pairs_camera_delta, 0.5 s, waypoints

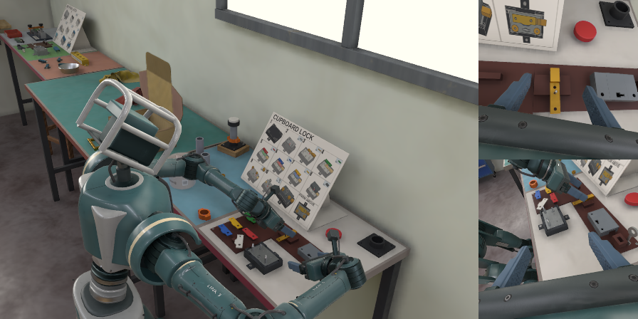R 192 287 1302, -38 6 92, 90 -19 38, 89. L 159 233 1592, 64 48 60, 41 44 -80, 80. Base. Camera 1024, 2 -88 -48

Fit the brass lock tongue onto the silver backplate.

R: position x=+0 y=+0 z=+0 rotation rx=-0.2 ry=+0.2 rz=+0.2 | L: position x=+0 y=+10 z=+4 rotation rx=+0.4 ry=-10.1 rz=-5.2 grip=-6 | base forward=-1 left=+0 turn_left=+0.0
